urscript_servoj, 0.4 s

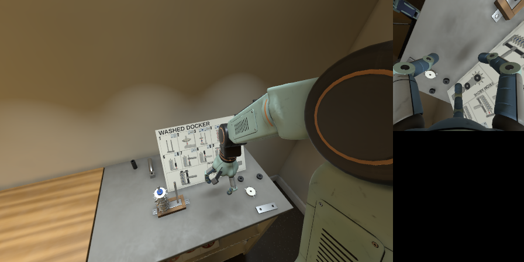R joints 5 6 125 4 41 -17, 355 -21 984, 0 3 -100, 99 16 0, 85, tips 0 -50 146, 44 25 146, -44 25 146. Torso joints 273. Base. Camera 55 184 1534, 74 -24 -63, -30 -95 0
servoj([0.0817, 0.1069, 2.1841, 0.0682, 0.7177, -0.2970])
rq_move(103)
set_thumb([0.000, -0.050, 0.146])
set_index([0.044, 0.025, 0.146])
set_middle([-0.044, 0.025, 0.146])
set_torso([0.273])
set_base([0.000, 0.000, 0.0000])

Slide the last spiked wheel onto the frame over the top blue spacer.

servoj([0.3115, 0.1917, 2.2184, 0.0871, 0.6105, -0.6426])
set_middle([-0.044, 0.025, 0.147])
